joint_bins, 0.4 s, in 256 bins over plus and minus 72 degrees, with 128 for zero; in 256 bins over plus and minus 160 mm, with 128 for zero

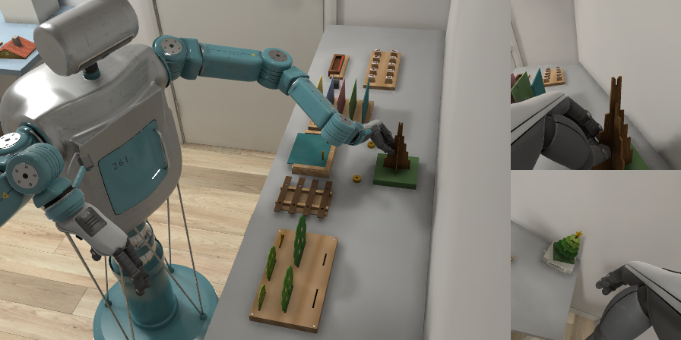R joints 104 63 -57 106 78 -98 38, 496 -334 391, 0 0 -100, 100 0 0, 96, tips 15 -12 123, 21 106 124, 4 106 125. L joints 68 52 -74 77 20 -88 155, 599 529 90, 59 26 -77, 36 -93 -4, 1, tips 16 -37 123, 21 -53 124, 4 -53 125. Torso joints 288. Base. Camera 1097 -653 1133, -49 57 -66, 80 59 -8

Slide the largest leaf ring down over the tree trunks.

128 128 128 128 128 128 128 255 128 128 128 128 128 128 128 128 128 128 128 128 128 128 128 128 36 128 132 128 128 122 128 128 121 128 128 128 128 128
